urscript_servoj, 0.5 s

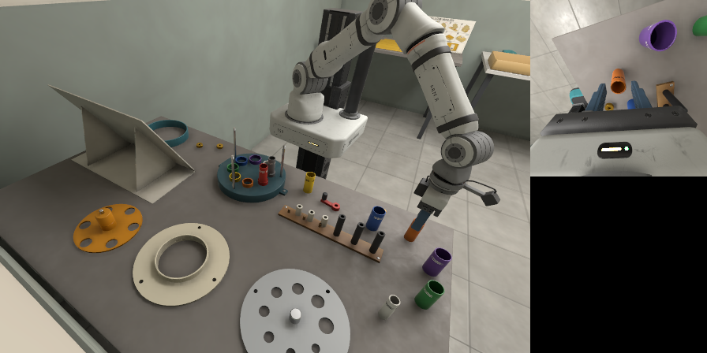R joints -60 45 85 0 50 -25, 365 534 77, 0 -1 -100, 100 -8 0, 45. Torso joints 485. Base. Camera 989 458 578, -64 -44 -63, -60 80 5
servoj([-1.0536, 0.7866, 1.4866, -0.0051, 0.8752, -0.4332])
rq_move(151)
set_torso([0.485])
set_base([0.000, 0.000, 0.0000])

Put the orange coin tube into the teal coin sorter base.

servoj([-1.0537, 0.8044, 1.4895, -0.0050, 0.8545, -0.4330])
rq_move(169)
